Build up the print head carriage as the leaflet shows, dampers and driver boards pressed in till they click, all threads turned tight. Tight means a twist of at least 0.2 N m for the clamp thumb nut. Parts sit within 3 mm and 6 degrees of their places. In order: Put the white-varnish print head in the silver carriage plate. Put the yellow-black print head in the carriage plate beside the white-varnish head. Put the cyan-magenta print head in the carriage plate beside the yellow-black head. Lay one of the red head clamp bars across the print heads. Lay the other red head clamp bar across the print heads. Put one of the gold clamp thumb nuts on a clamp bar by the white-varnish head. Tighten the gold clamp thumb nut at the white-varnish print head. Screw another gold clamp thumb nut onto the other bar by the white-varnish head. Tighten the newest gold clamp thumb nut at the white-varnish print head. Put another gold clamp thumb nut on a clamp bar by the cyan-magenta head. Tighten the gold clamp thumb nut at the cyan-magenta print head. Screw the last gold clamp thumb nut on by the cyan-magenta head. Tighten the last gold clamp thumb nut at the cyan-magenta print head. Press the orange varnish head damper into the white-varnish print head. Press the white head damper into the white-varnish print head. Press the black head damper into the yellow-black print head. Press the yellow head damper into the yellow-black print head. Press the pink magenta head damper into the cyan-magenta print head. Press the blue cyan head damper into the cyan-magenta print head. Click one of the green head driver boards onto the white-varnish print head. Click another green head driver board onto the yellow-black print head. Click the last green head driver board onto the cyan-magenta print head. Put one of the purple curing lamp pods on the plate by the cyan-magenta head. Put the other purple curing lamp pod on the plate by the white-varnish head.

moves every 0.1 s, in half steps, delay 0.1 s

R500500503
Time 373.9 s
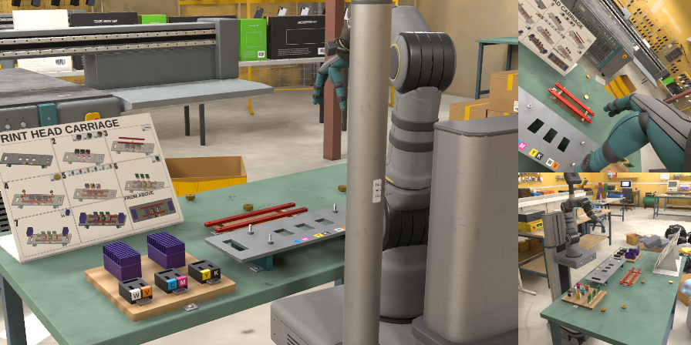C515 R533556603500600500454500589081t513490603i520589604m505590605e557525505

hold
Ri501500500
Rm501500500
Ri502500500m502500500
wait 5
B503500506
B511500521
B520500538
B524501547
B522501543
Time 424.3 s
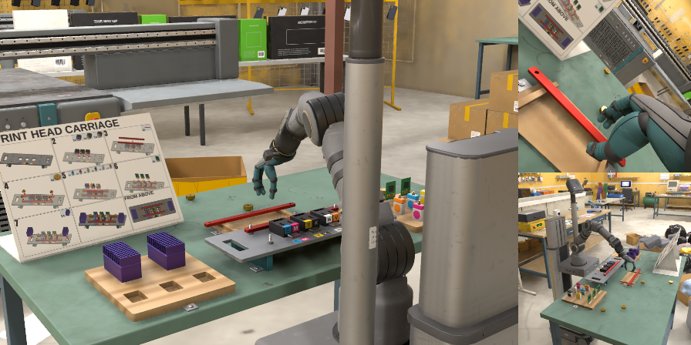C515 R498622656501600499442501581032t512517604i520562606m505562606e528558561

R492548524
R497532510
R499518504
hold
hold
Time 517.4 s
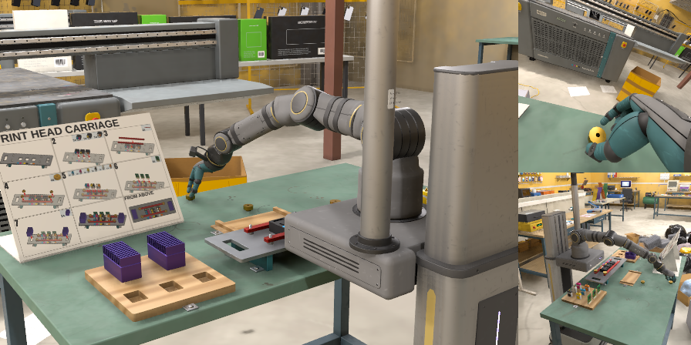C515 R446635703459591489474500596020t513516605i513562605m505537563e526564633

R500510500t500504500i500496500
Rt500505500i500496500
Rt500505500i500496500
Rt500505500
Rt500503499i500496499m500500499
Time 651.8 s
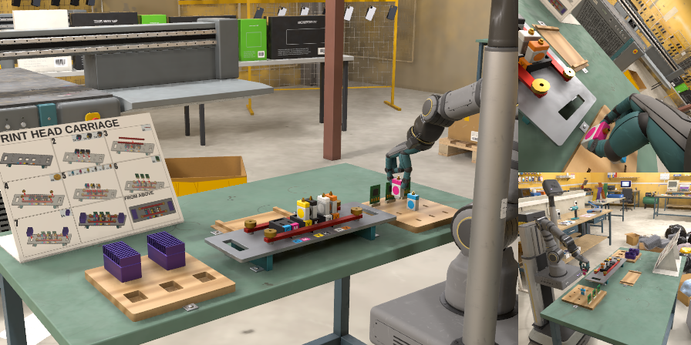C515 R575609636501600500442500582014t513520604i512557605m505537554e617544545

R376460439
R376462439499498502500
R376462439
R374462438
R374462438
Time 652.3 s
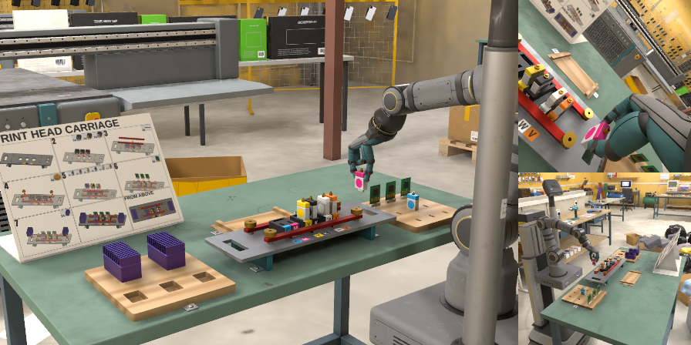C515 R551601624501600500442500581014t513520604i512557605m505537553e614544542

R373464439
R375470440
R376488439
R381510442
R399544451
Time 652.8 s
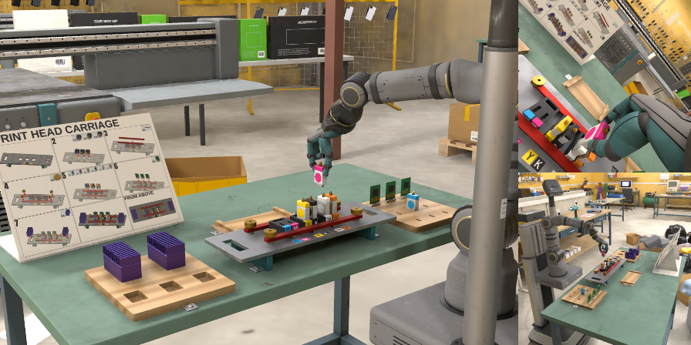C515 R526595612501600500442501581014t513520604i512557605m505537553e607542546

R425572463
R452582477t501526490
R475576486
R489556494500498500500
R498536499
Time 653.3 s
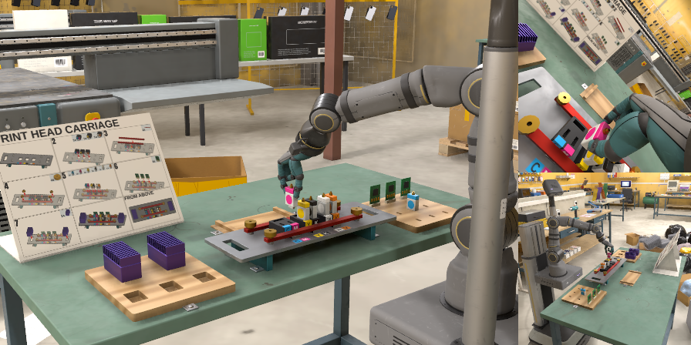C515 R512606605501600500442500581014t512520604i512557605m505537553e598542553

hold
R502508501
hold
hold
hold
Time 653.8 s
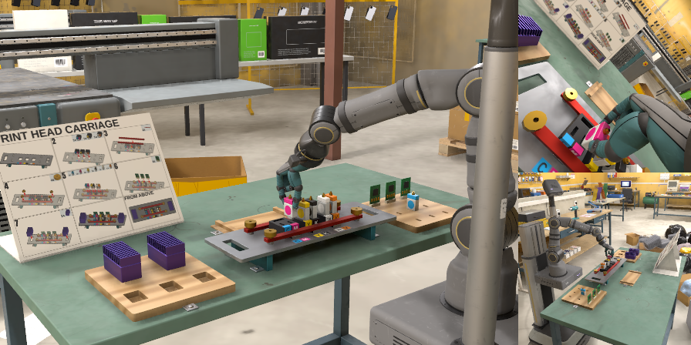C515 R511611604501600500441500581014t512520604i512557605m505537553e597542554

R500500503
R500504503499504502500
R500508503499506504500
R500510503
R500510503
R500510503
R500510503
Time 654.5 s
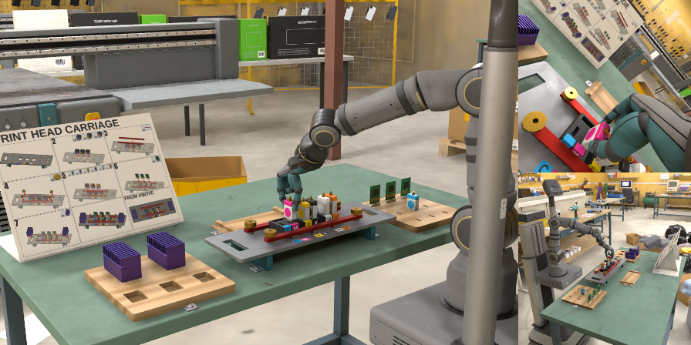C515 R511613605499600500443500582014t511520604i512557605m505537553e597542554

R500508503
hold
hold
hold
R500500500t504531488i506470486
R500504500t505536484i507465482
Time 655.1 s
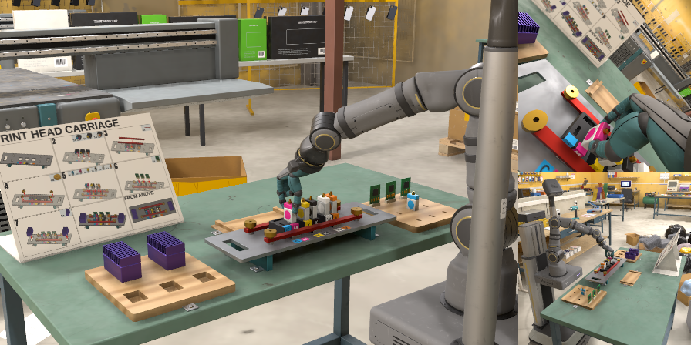C515 R511614605499600500443500582014t511520604i512556605m505537553e597542554

R500510500i507465481
R502514501t505537483
R502516501i507465481
R500520503
R500522503
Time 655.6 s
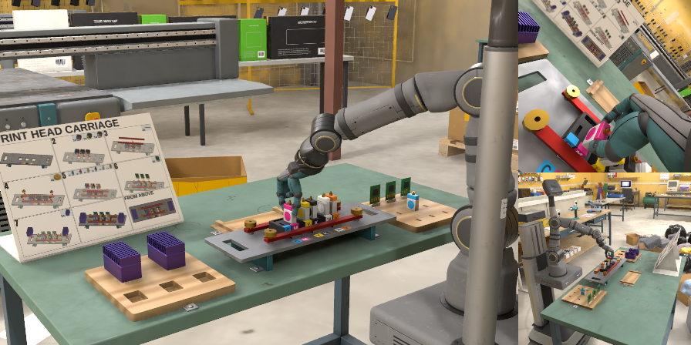C515 R511615605499600500443499582014t511521604i513556605m505537553e596542554

R500522503
hold
hold
R498502503500500500500
R500502503
R500502503
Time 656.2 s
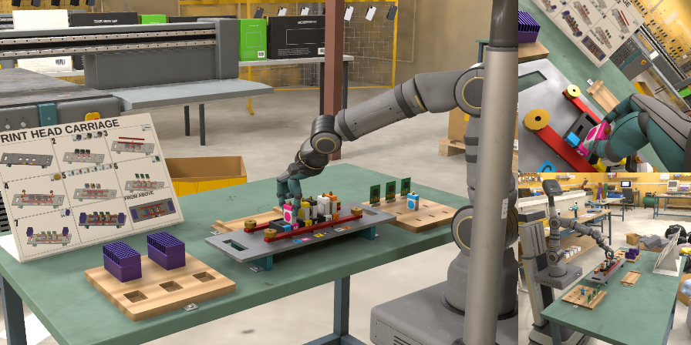C515 R511615605498600500443499582014t511521604i512556605m505537553e596542555

hold
hold
hold
hold
R500502503498500499500t504529489i505472488
Rt501510498i501490498
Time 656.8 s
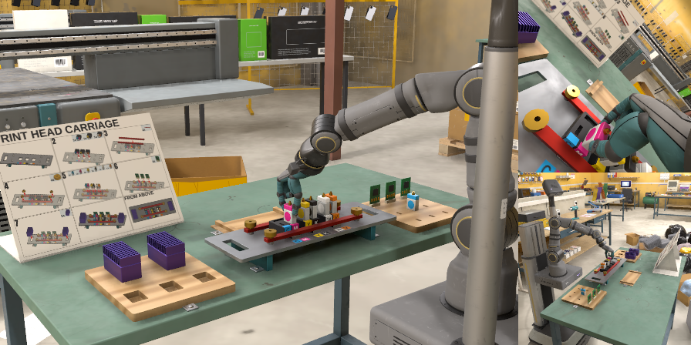C515 R511615605498600500443499582014t511521604i512556605m505537553e596542554

Rt500499500i500501500
Rt500499500
R502486501t500499500i500501500
R503466502t500498500i500502500
R516448505t500495500i500505500m500500501
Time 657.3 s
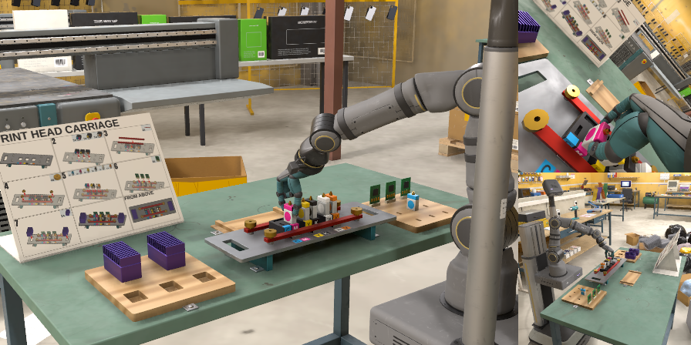C515 R511614605499600500443500582018t511518604i512559605m505537553e596542554

R536440512t501491500i500510500m500499505
R569450522t501494500i500508500m500499506
R599464532t501497500i500504500m500499506
R621484539t501500500m500500505
R633498543
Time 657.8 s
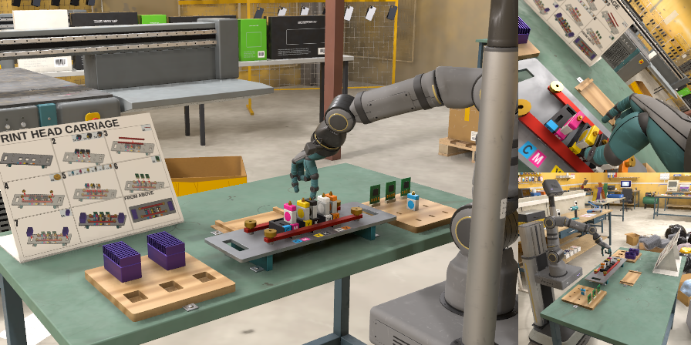C515 R522605608499600500443499582029t512511604i512568605m505536559e603542548

R638508547
R637512551498500499500
R634514559
R629516565
R623518576500500497500
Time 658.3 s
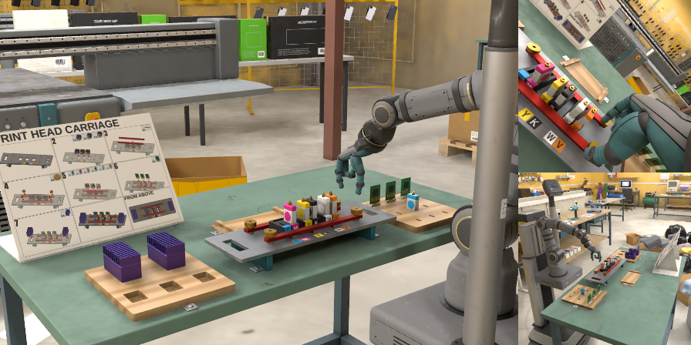C515 R546606616498600500443499582029t512511604i512567605m505536562e615544540

R619518585
R612516594
R607516601
R601516609
R594518614500498497500
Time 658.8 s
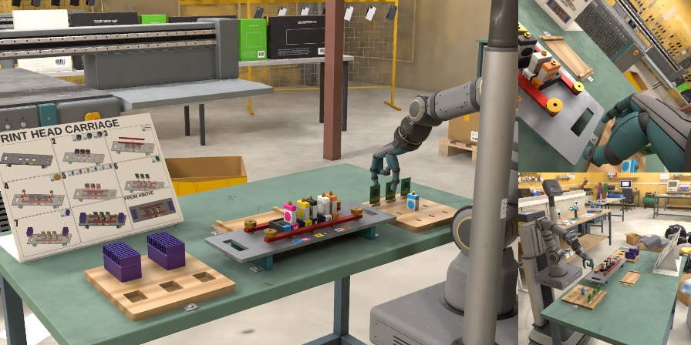C515 R571610635499600499443500582029t512511604i512567605m505536562e618544544

R589520618
R586522618
R582528614
R573536605
R556546582
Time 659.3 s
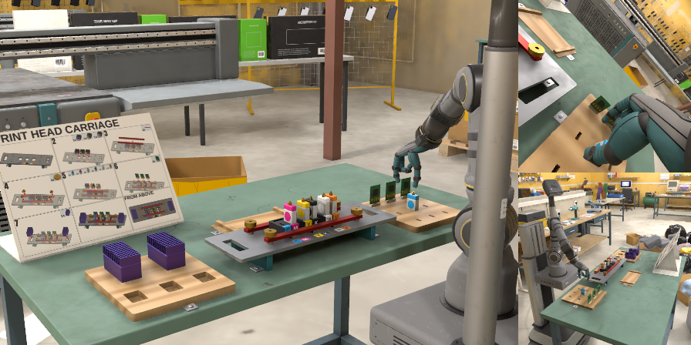C515 R588614656500600497442503582029t512511604i512567605m505536562e601542562

R538554556
R521546528503500500500
R509534512
R502518504
hold
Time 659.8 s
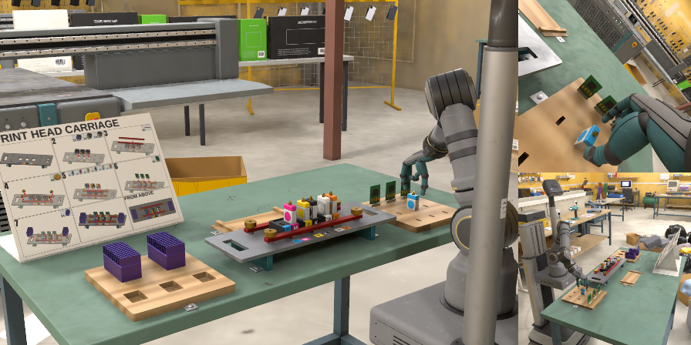C515 R594622665500600498442501582029t512511604i512567605m505536562e589548577

hold
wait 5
R498500499
hold
hold
hold
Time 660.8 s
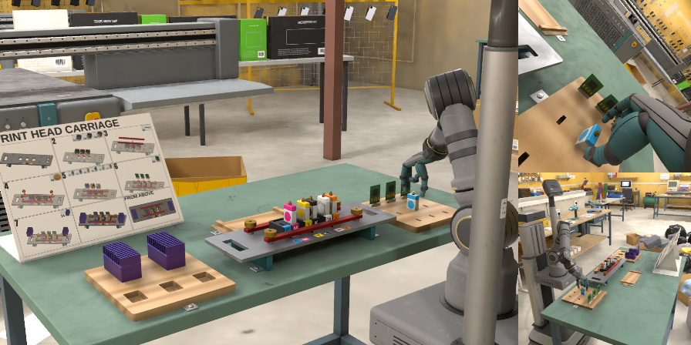C515 R594623665500600499442501582029t512511604i512567605m505536562e589548577

hold
R502510501502500501500t500505500i500495500
R502520501502498501500
R502528501502498501500t500505500i500495500
R499528502t500504500i500494500
R499520502t500504500i500494500
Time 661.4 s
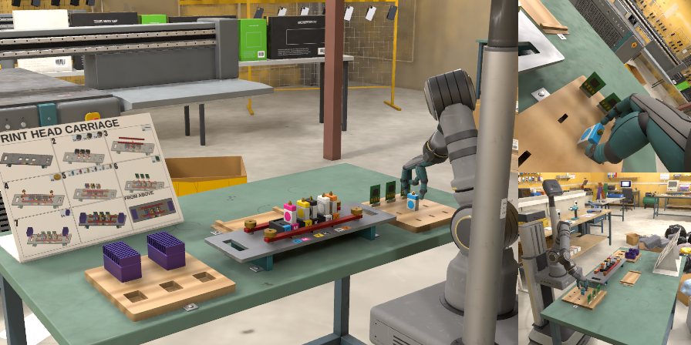C515 R594626665500600499442500581022t512515604i512563605m505536562e589549578

R500512500t500504500i500494500
Rt500504500i500494500
Rt501500500i500497500
Rt501509498i502488497m500500499
Rt502519494i504478492m500500497
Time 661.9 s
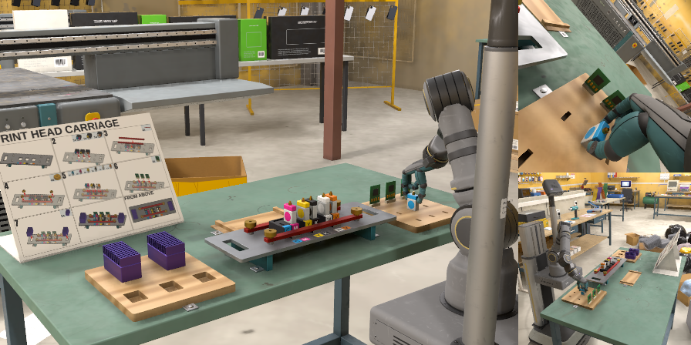C515 R594628665500600500441500581016t512519605i512558606m505536562e589549579

Rt502526491i505472488
R500498500i504474489m500500497
R500490500t502526491i504473489m500500497
R500478500
R495460494t503526491m500500497
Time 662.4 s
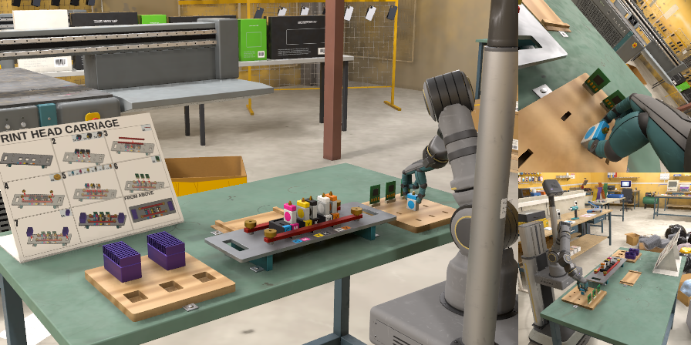C515 R594628665500600500442500581014t512520604i514557605m505536558e589549579

R488446483
R471446463
R456454439m500500498
R440466414
R428472400
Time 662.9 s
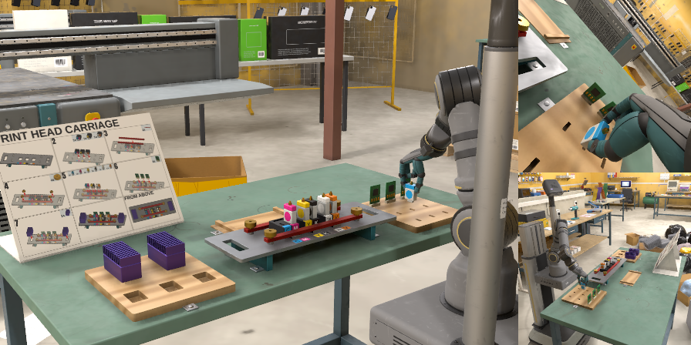C515 R590619661500600500442500581014t512520604i513556605m505536555e593545570

R419470391
R415466390m500501499
R414462392
R410462394
R404464398
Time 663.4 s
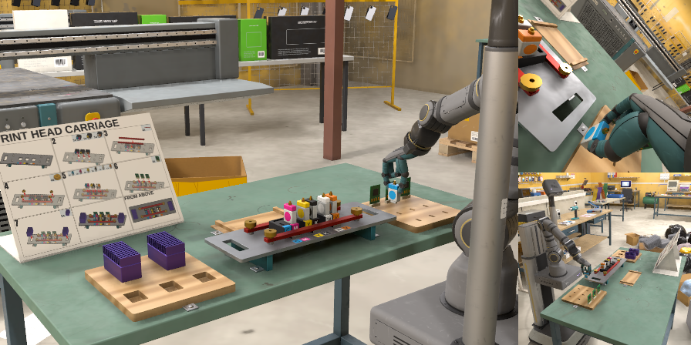C515 R575613640499600500441500581014t512520604i513556605m505537553e617543550

R398464403
R392464411
R387466417
R381466425
R376466432
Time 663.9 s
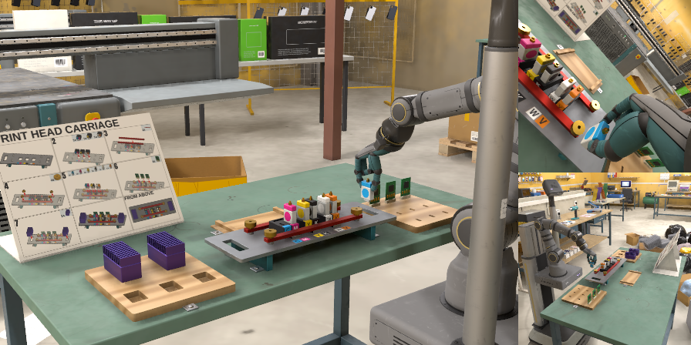C515 R555606621500600501442500581014t512520604i513556605m505537553e618545540

R370466439
R367468447
R365468453
R365468456
R370474457
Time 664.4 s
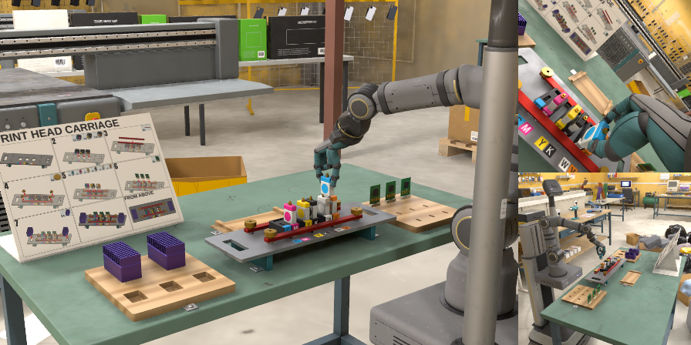C515 R533600610501600500442500581014t512520604i513556605m505537553e610543543

R382488461
R412524471
R443560482
R470578490
R488576496
